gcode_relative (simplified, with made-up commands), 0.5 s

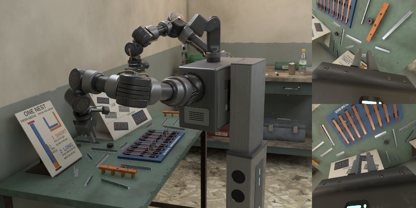R 454 46 267, 0 0 -100, 0 100 0, 16. L 329 511 180, 17 -48 -86, -34 79 -51, 16. Base. Camera -644 1525 655, 54 -81 -24, -84 -55 -3

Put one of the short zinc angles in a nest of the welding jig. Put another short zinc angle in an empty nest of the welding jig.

T2 G91 G1 X41.2 Y-93.5 Z-35.5 A-8.0 B0.6 C-7.8 S16.0
